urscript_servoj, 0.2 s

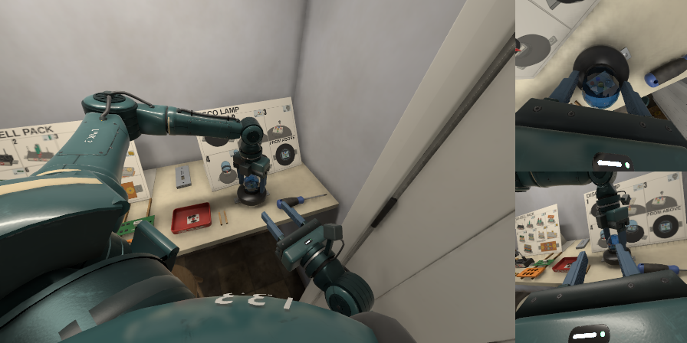R joints 6 9 -50 119 36 -28 -22, 345 154 140, 41 91 0, 91 -41 0, 50. L joints 98 59 -111 102 91 -76 -133, 453 304 66, 0 0 -100, 7 -100 0, 75. Torso joints 407. Base. Head 33 40. Camera 100 47 494, 64 42 -64, 55 -83 0
servoj([0.1045, 0.1505, -0.8699, 2.0791, 0.6212, -0.4904, -0.3765]) # right
rq_move(140) # right
servoj([1.7068, 1.0290, -1.9298, 1.7861, 1.5864, -1.3233, -2.3273]) # left
rq_move(81) # left
set_torso([0.407])
set_base([0.000, 0.000, 0.0000])
set_head([0.5832, 0.6993])

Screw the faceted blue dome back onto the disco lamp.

servoj([1.7292, 1.0357, -1.9137, 1.7945, 1.6021, -1.3559, -2.3299]) # left
set_base([0.000, 0.000, -0.0001])
